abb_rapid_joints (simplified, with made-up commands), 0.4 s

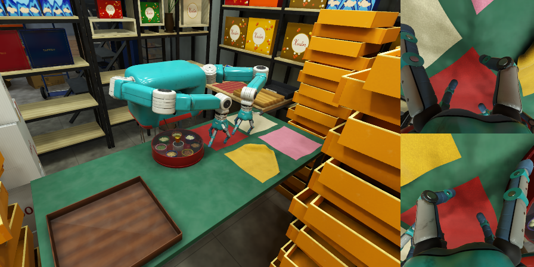R joints 102 11 -83 79 -83 80 67, 404 88 41, 0 0 -100, -94 -35 0, 59, tips 0 -36 123, 93 0 111, 0 36 123, -91 0 113. L joints 74 72 -68 122 -90 85 75, 400 274 41, 0 0 -100, 99 17 0, 60, tips 0 37 123, 96 0 109, 0 -37 123, -96 0 108. Torso joints 322. Base. Camera 1097 -560 648, -68 52 -52, 59 81 4
T_ROB_R: MoveAbsJ [102.2,10.7,-83.3,78.6,-83.1,80.3,67.1], v10, fine, tool0;
T_ROB_R: g_MoveTo 59.3;
T_ROB_R: Set_thumb [0.0,-36.4,123.0];
T_ROB_R: Set_index [93.1,0.0,111.3];
T_ROB_R: Set_middle [0.0,36.3,123.2];
T_ROB_R: Set_ring [-91.4,0.0,112.7];
T_ROB_L: MoveAbsJ [74.0,72.5,-68.1,122.0,-90.2,84.7,75.4], v10, fine, tool0;
T_ROB_L: g_MoveTo 60.4;
T_ROB_L: Set_thumb [0.0,36.8,123.1];
T_ROB_L: Set_index [95.7,0.0,108.6];
T_ROB_L: Set_middle [0.0,-37.0,122.9];
T_ROB_L: Set_ring [-96.2,0.0,108.4];
Set_torso [321.8];
Set_base [0.0,0.0,0.0];

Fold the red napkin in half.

T_ROB_R: MoveAbsJ [100.7,9.9,-84.7,78.7,-84.6,78.8,67.6], v50, fine, tool0;
T_ROB_R: g_MoveTo 59.1;
T_ROB_R: Set_thumb [0.0,-36.0,122.5];
T_ROB_R: Set_index [96.4,0.0,108.1];
T_ROB_R: Set_middle [0.0,36.7,123.2];
T_ROB_R: Set_ring [-95.2,0.0,109.2];
T_ROB_L: MoveAbsJ [72.0,71.9,-69.2,122.7,-92.7,83.2,76.2], v50, fine, tool0;
T_ROB_L: g_MoveTo 60.8;
T_ROB_L: Set_thumb [0.0,37.1,123.0];
T_ROB_L: Set_index [95.6,0.0,108.6];
T_ROB_L: Set_middle [0.0,-37.2,122.9];
T_ROB_L: Set_ring [-95.4,0.0,109.1];
Set_base [0.2,0.0,0.0];
